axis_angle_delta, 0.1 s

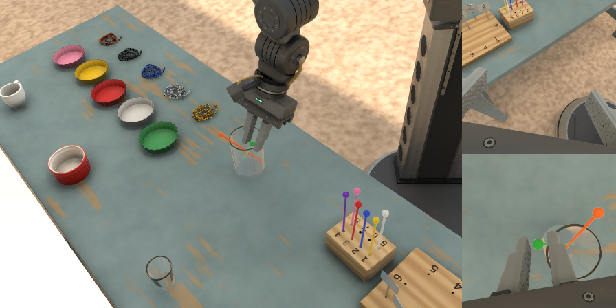R 398 -548 136, 19 -31 -93, -59 -79 14, 20. L 445 29 288, 7 -73 -68, -99 3 -14, 110. Camera 1066 -449 834, -66 -15 -73, -9 99 -12

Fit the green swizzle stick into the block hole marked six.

right position: 0.0 0.0 0.0; gripper: 0.0
left position: 0.0 0.0 0.0
